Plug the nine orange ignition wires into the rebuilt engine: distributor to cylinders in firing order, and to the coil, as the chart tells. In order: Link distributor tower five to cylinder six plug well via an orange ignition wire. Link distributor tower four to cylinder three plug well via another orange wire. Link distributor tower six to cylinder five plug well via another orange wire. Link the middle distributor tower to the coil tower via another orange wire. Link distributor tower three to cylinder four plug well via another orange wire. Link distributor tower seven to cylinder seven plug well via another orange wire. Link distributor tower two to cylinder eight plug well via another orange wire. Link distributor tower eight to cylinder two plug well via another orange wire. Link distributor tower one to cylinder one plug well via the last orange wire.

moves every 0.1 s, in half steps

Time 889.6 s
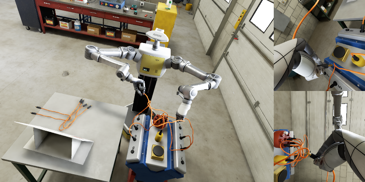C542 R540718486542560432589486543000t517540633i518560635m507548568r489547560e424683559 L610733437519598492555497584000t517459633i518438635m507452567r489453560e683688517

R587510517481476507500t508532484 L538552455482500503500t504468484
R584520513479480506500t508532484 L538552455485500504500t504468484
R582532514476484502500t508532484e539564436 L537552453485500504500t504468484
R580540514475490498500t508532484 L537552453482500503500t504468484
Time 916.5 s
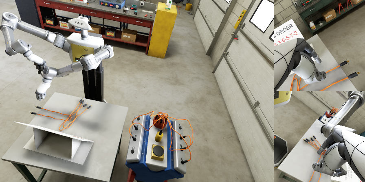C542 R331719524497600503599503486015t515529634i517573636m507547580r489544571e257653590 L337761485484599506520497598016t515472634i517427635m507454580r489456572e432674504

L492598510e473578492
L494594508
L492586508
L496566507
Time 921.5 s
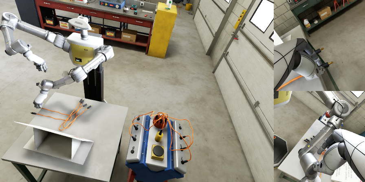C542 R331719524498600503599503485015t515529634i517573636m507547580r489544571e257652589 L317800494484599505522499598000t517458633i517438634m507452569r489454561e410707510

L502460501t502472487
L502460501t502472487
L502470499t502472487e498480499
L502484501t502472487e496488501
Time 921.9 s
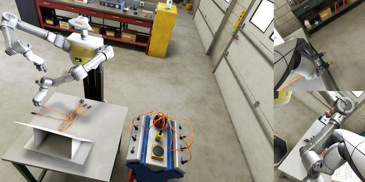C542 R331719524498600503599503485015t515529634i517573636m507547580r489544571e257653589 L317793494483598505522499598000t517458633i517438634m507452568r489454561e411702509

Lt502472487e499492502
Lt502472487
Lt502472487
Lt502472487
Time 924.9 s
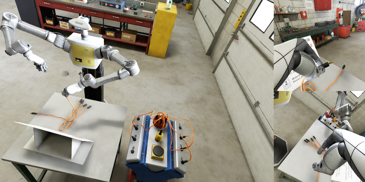C542 R331719524498600503599503485015t515529634i517573636m507547580r489544571e256653590 L390736481442581512553526580000t517458633i517438634m507452568r489454561e512682519

L580450490494498518500t501473487
L580452491492496519500t501473487
L580450491492496517500t501473487
L580452491491494515500t501473487
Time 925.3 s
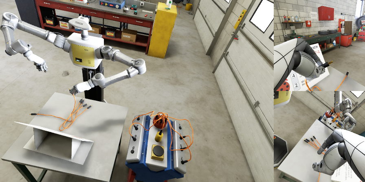C542 R331718524498600503599503485015t515529634i517573636m507547580r489544571e256653590 L406726479433574506547537580000t517458633i517438634m507452568r489454561e528686533

L580450491489492515500t501473487
L579452492489492515500t501473487
L579452494489492513500t501473487
L579450494489490513500t501473487
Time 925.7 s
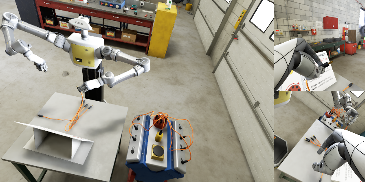C542 R331718524498600503599503485015t515529634i517573636m507547580r489544571e256653590 L422716477426568496539547579000t517458633i517438634m507452568r489454561e539690548

L579450494489488513500t501473487
L580450496488488511500t500473487
L578450496487490512500t500473487
L576450497487490512500t500473487
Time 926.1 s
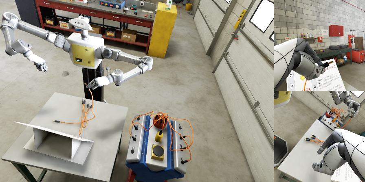C542 R331718524498600503599503485015t515529634i517573636m507547580r489544571e257653590 L438705476422561484529557577000t517458633i517438634m507452568r489454561e546694563

L578450498487488512500t500473487
L576448499486488510500t500473487
L574450499488488509500t500473487
L568454499488490509500t500473487
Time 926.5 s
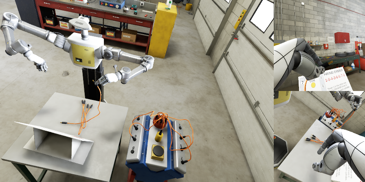C542 R331718524498600503599503485015t515529634i517573636m507547580r489544571e257653589 L454695475421554472519565573000t517458633i517438634m507452568r489454561e550698574

L558462499489492507500t500473487
L543472499493494506500t500473487
L527480501495496503500t500473487
L515490502497496503500t500473487
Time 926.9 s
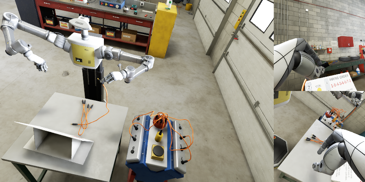C542 R331718524497600503599503485015t515529634i517573636m507547580r489544571e257653589 L461689475420550467514570570000t517458633i517438634m507452568r489454561e551701580

L505494503t500473487
Lt500473487
Lt500473487
Lt500473487
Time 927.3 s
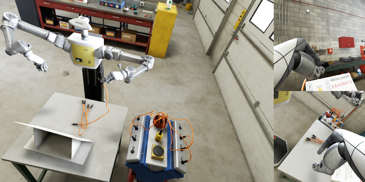C542 R331718524497600503599503485015t515529634i517573636m507547580r489544571e257653589 L462689474420550466513570571000t517458633i517438634m507452568r489454561e551702580

Lt500473487
Lt500473487
L499498504t500473487
Lt500473487
Lt500473487
Lt500473487
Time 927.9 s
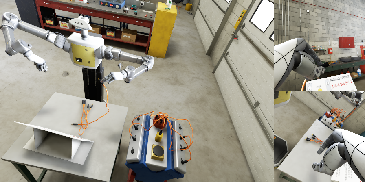C542 R331718524497600503599503485015t515529634i517573636m507547580r489544571e257653589 L462689475420550466513570571000t517458633i517438634m507452568r489454561e551702580

Lt500473487
Lt500473487
Lt500473487
Lt500473487
Lt500473487
Lt500473487
Lt499473487
Lt499473487
Lt499473487
Lt499473487
Lt499473487
Lt499473487
Lt499473487
Lt499473487
Lt499473487
Lt499473487
Lt499473487
Lt499473487
Lt499473487
Lt499473487
Lt499473487
Lt499473487
Lt499473487
Lt499473487
Lt499473487
Lt499473487
Lt499473487
Lt499473487
Lt499473487
Lt499473487
Lt499473487
Lt499473487
Lt499473487
Lt498473487
Lt498473487
Lt498473487
Lt498473487i505529485
Lt498473487
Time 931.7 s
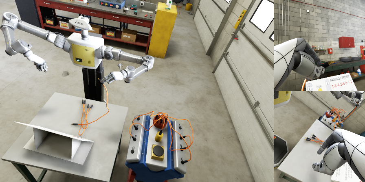C542 R331718524497600503599503485015t515529634i517573636m507547580r489544571e257653589 L462689475420550466513570571000t517458633i518439634m507452568r489454561e551702580

Lt498473487
Lt498473487i504528486
Lt498473487
Lt499473487
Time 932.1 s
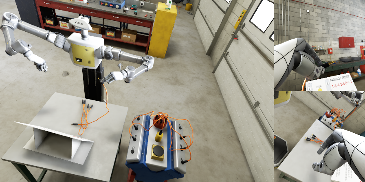C542 R331718524497600503599503485015t515529634i517573636m507547580r489544571e257653589 L462689475420550466513570571000t517458633i518439634m507452568r489454561e551702580

Lt499473487
Lt499473487
Lt499473487
Lt499473487
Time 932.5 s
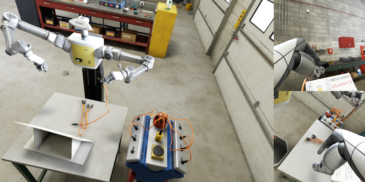C542 R331718524497600503599503485015t515529634i517573636m507547580r489544571e257653589 L462689475420550466513570571000t517458633i518439634m507452568r489454561e551702580

Lt499473487
Lt499473487
Lt499472487
Lt499472487
Lt499473487
Lt499472487
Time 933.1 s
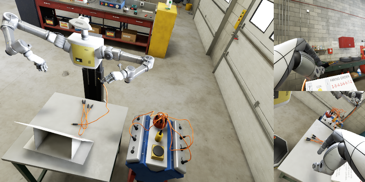C542 R331718524497600503599503485015t515529634i517573636m507547580r489544571e257653589 L462689475420550466513570571000t517458633i518439634m507452568r489454561e551702580

Lt499472487
Lt499472487
Lt499472487
Lt499472487
Lt499472487
Lt499472487
Lt499472487
Lt499472487
Lt499472487
Lt499472487
Lt499472487
Lt499472487
Lt499473487
Lt499473487
Lt499472487
Lt499472487
Lt499472487
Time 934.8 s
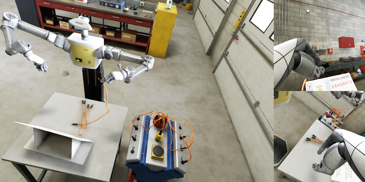C542 R331718524497600503599503485015t515529634i517573636m507547580r489544571e257653589 L462689475420550466513570571000t517458633i518439634m507452568r489454561e551702580

Lt499472487
Lt499472487
Lt499472487
Lt499472487
Lt499472487
Lt499472487
Lt499472487
Lt499472487
Lt499472487
Lt499472487
Lt499472487
Lt499472487
Lt499473487
Lt499473487
Lt499472487
Lt499472487
Lt499472487
Lt499472487
Lt499472487
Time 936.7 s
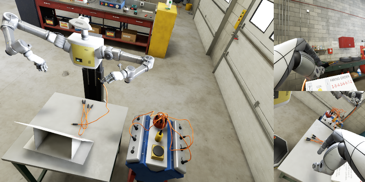C542 R331718524497600503599503485015t515529634i517573636m507547580r489544571e257653589 L462689475420550466513570571000t517458633i518439634m507452568r489454561e551702580

Lt499473487
Lt499473487
Lt499472487
R501498502 Lt499472487
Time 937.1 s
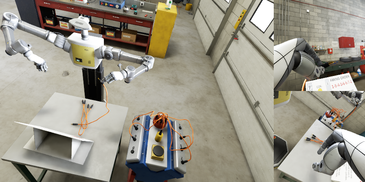C542 R331718524497600503599503485015t515529634i517573636m507547580r489544571e257653589 L462689475420550466513570571000t517458633i518439634m507452568r489454561e551702580

R509498494498498499500 Lt499472487
R524496481495494495500 Lt499472487
R543496468490490492500e518486456 L499498502t499472487
R563494455485488489500e528482441 Lt499473487
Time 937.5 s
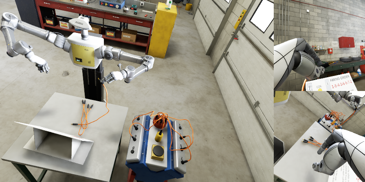C542 R338718518501600498600499490015t515529634i517573636m507547580r489544571e259651584 L461689474420550466513570571000t517458633i518439634m507452568r489454561e551702580

R582494442482486486500e537482426 Lt499472487
R598498433478484485500e546488414 Lt499472487
R613504425475484484500e555492403 Lt499472487
R628512419473486484500e565498392 Lt499472487
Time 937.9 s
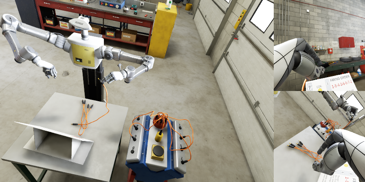C542 R360718503512598485599488503015t515529634i517573636m507547580r489544571e269648567 L462689474420550466513570571000t517458633i518439634m507452568r489454561e551702580

R637520417471488485500e576506387 Lt499473487
R647530421469490485500e584518387 Lt499473487
R648544426468494490500e593532387 Lt499472487
R649558437469496493500e602542391 Lt499472487
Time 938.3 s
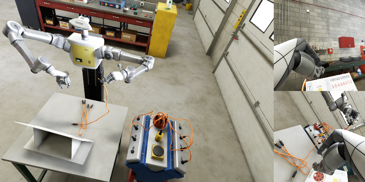C542 R391725486521593468598482512015t515529634i517573636m507547580r489544571e287650544 L462689474420550466513570571000t517458633i518439634m507452568r489454561e551702580

R646572448473496499500e608552398 Lt499472487
R639584464474498505500e612562407 Lt499472487
R629592481478500510500e611570417 Lt499473487
R617598498481500513500e608576431 Lt499473487
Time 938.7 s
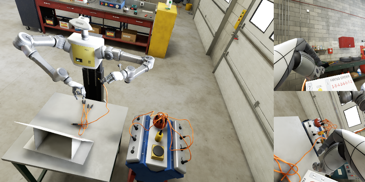C542 R420744478517588456598489516015t515529634i517573636m507547580r489544571e312659526 L462689474420550466513570571000t517458633i518439634m507452568r489454561e551702580

R601600515484498519500e605576444 Lt499472487
R590596526485496521500e600574457 Lt499472487
R574588537489494521500e591568468 Lt499472487
R560578540493494520500e583560478 Lt499473487
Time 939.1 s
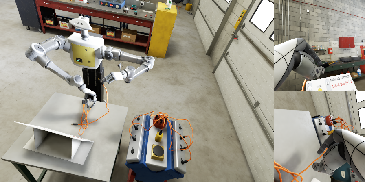C542 R437763483505586449598505519015t515529634i517573636m507547580r489544571e332673517 L462689474420550466513570571000t517458633i518439634m507452568r489454561e551702580

R545564540494494518500e571550486 L497496505t499473487
R534548537496494516500e556540492 Lt499473487
R520532528497496511500 Lt499472487
R508516516 Lt499472487
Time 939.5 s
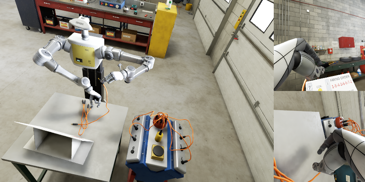C542 R443773489498585447596516522015t515529634i517573636m507547580r489544571e344681515 L462689474420550466513570571000t517458633i518439634m507452568r489454561e551702580

R502504508 Lt499472487
Lt499473487
Lt499473487
Lt499473487
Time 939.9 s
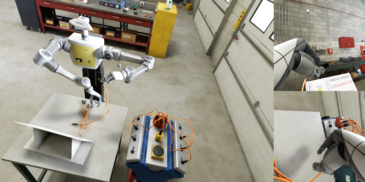C542 R443773490499585447596516522015t515529634i517573636m507547580r489544571e344682515 L462689474420550466513570571000t517458633i518439634m507452568r489454561e551702580

Lt499473487
Lt499473487
R497498503 Lt499473487
R495498503 Lt499473487
Lt499473487
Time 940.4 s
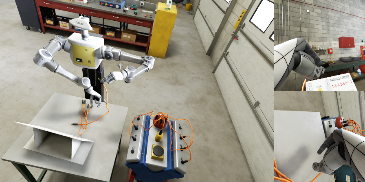C542 R443773490499585447596516522015t515529634i517573636m507547580r489544571e344682515 L462689474420550466513570571000t517458633i518439634m507452568r489454561e551702580

Lt499473487
Lt499473487
Lt499473487
Lt499473487
Lt499473487
R496498501500502500500 Lt499473487
R493500498501506498500 Lt499473487
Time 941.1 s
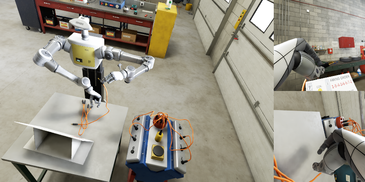C542 R443773490498585447596515521015t515529634i517573636m507547580r489544571e344682515 L462689474420550466513570571000t517458633i518439634m507452568r489454561e551702580

R485502491503512497500 Lt499473487
R475506482507518496500 Lt499473487
R468510473514522496500 Lt499473487
R465512468520524497500 Lt499473487
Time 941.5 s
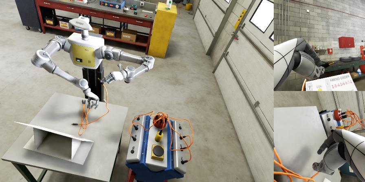C542 R438775485494589455599512509015t515529634i517573636m507547580r489544571e340684515 L462689474420550466513570571000t517458633i518439634m507452568r489454561e551702580

R463512468527520499500 Lt499473487
R463512468531514498500 Lt499473487
R465506462528512497500e531454508 Lt499473487
R465504462528508495500e499506498 Lt499473487
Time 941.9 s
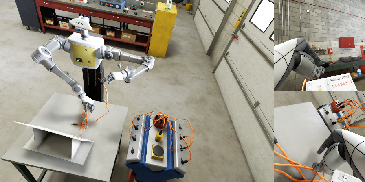C542 R431778478491596475600510501015t515529634i517573636m507547580r489544571e343677516 L462689475420549466513570571000t517458633i518439634m507452568r489454561e551702580

R465506470528502495500e475544492 Lt499473487
R464512480529498492500e456576491 Lt499473487
R465510478529496491500e456598491 Lt499473487
R470510481525496492500e470588495 Lt499473487
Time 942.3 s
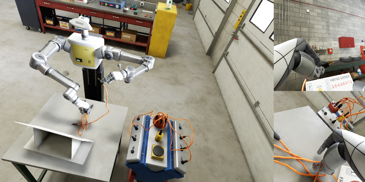C542 R424781473497600495600503504015t515529634i517573636m507547580r489544571e334690514 L462689474420550466513570571000t517458633i518439634m507452568r489454561e551702580

R480504487517496494500e485564498 Lt499473487
R491500496507498496500e494536500 Lt499473487
Re500516500 Lt499473487
Lt499473487
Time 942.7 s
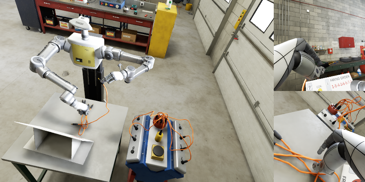C542 R423781471500600500600500506015t515529634i517573636m507547580r489544571e331698514 L462689474420549466513570571000t517458633i518439634m507452568r489454561e551702581

R497498503500500500500 Lt499473487
Lt499473487
Lt499473487
R499498502 Lt499473487
Lt499473487
Lt499473487
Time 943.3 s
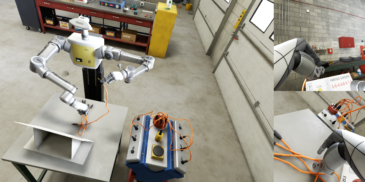C542 R423781471500600500600500506015t515529634i517573636m507547580r489544571e331698514 L462689474420550466513570571000t517458633i518439634m507452568r489454561e551702580

Lt499473487
Lt499473487
Lt499473487
Lt499473487
Lt499473487
Lt499473487
R501500502 Lt499473487
R504506499 Lt499473487
R509514496500498500500 Lt499473487
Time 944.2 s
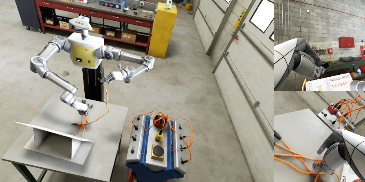C542 R423782471500600500600500506015t515529634i517573636m507547580r489544571e332699514 L462689474420550466513570571000t517458633i518439634m507452568r489454561e551702580

R516526492500496500500 Lt499473487
R522534490500494500500 Lt499473487
R522534488500494500500 Lt499473487
R516534492 Lt499473487
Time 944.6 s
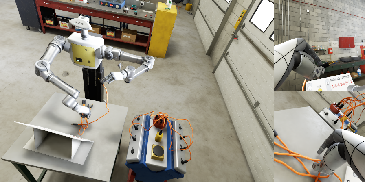C542 R428789468500600501600500509015t515529634i517573636m507547580r489544571e339707514 L462689474420550466513570571000t517458633i518439634m507452568r489454561e551702580

R509530496498498499500 Lt499473487
R502526501e523522500 Lt499473487
R499524502 Lt499473487
R499524502 Lt499473487
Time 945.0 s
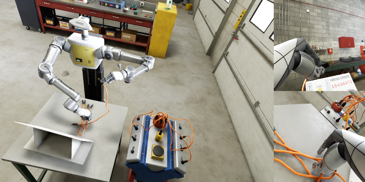C542 R429794468500600501599500510015t515529634i517573636m507547580r489544571e343712515 L462689474420550466513570571000t517458633i518439634m507452568r489454561e551702580

R499524502 Lt499473487
R499520502 Lt499473487
R499514502 Lt499473487
R497508503 Lt499473487
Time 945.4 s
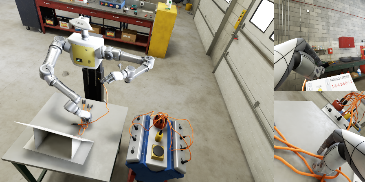C542 R429800467500600500599500510015t515529634i517573636m507547580r489544571e344715516 L462689474420550466513570571000t517458633i518439634m507452568r489454561e551702580

Lt499473487
Lt499473487
Lt499473487
Lt499473487
Rt500499501 Lt499473487
Rt500503501i499496500 Lt499473487
Rt501504500i500494500 Lt499473487
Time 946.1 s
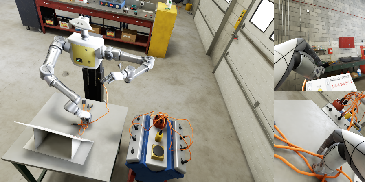C542 R429800467500600500599500510015t515528635i517573636m507547580r489544571e344716516 L462689474420550466513570571000t517458633i518439634m507452568r489454561e551702580

Rt501506500i500494500 Lt499473487
Rt501506500i501494500 Lt499473487
Ri501494500 Lt499473487
Rt501505500i501494500 Lt499473487
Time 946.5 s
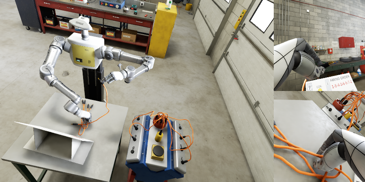C542 R429800467500600500599500510004t516536635i517565636m507547580r489544571e344716516 L462689474420550466513570571000t517458633i518439634m507452568r489454561e551702580

Rt501505500i500494500 Lt499473487i505528485
Rt501505500i500494500 Lt499473487
Rt501505500i500494500 Lt499473487
Rt501505500i501495499 Lt499473487
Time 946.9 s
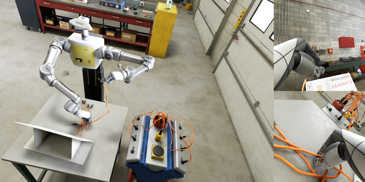C542 R429800467500600500599500510000t517541635i517558636m507547580r489544571e344716516 L462689474420550466513570571000t517458633i518439634m507452568r489454561e551702580

Rt500502499 Lt499473488
Rt500506498i501493498m500500499 Lt499473488
Rt502514496i502488496m500500497r500500497 Lt499473487
Rt502519494i503484493m500500496 Lt499473487
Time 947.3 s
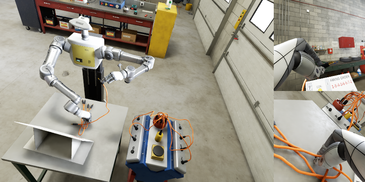C542 R429800467500600500599500510000t517542635i518553635m507547579r489544570e344716516 L462689474420550466513570571000t517459633i518439634m507452568r489454561e551702580

Rt502518494i503485494r500500497 Lt499473487
Rt502517494m500500497r500500497 Lt499473487
Rt502517494m500500497r500500497 Lt499473487
Rt502517494m500500497r500500497 Lt499473487
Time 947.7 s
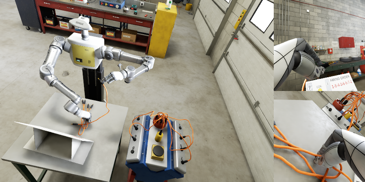C542 R429800467500600500599500510000t517543635i518554635m507547575r489544566e344716516 L462689474420550466513570571000t517458633i518439634m507452568r489454561e551702580

Rt502517494m500500497r500501497 Lt499473488
Rt502517494m500500497r500501497 Lt499473488
Rt502517494m500500497r500501497 Lt499473488
Rt502517494m500500497 Lt499473487
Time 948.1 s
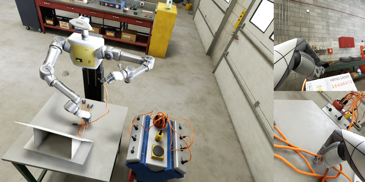C542 R429800467500600500599500510000t517543635i518554635m507547571r489545562e344716516 L462689474420550466513570571000t517459633i518439634m507452568r489454561e551702580

Rt502517494m500501497r500501498 Lt499472487i505528486
Rt502517494 Lt499472487
Rt502517494m500501499r500502499 Lt499472487
Rt502517494m500501499 Lt499472487
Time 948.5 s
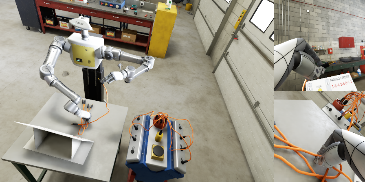C542 R429800467500600500599500510000t517543635i518554635m507548568r489546560e344716516 L462689474420550466513570571000t517459633i518439634m507452568r489454561e551702580

Rt502517494 Lt499472487
Rt502517494 Lt499472487
Rt502517494 Lt499472487
Rt502517494 Lt499472487
Rt502517494 Lt499472487
Rt502517494 Lt499472487
